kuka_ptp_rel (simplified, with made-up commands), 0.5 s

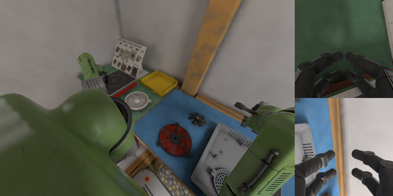R joints -24 -12 86 78 27 -129 57, 561 -69 219, 79 0 -62, 62 0 79, 27, tips 18 -22 146, 18 21 146, -18 21 146, -18 -21 146. L joints 78 60 32 9 41 -83 125, 306 911 57, 37 42 -83, 92 -8 37, 3, tips 18 10 147, 18 -9 147, -18 -10 146, -18 9 146. Torso joints 509. Base. Head 48 46. Camera 85 64 557, 47 51 -72, 74 -67 0

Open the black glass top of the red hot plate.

R: PTP_REL {A1 -0.20, A2 0.09, A3 -0.02, A4 -0.08, A5 -0.17, A6 -0.03, A7 0.06}
R: GRIP(27.3)
L: PTP_REL {A1 0.10, A2 0.91, A3 -0.97, A4 -0.34, A5 0.29, A6 -0.18, A7 -0.19}
L: GRIP(3.4)
SET_base({forward 0.0, left -0.2, turn_left -0.05})
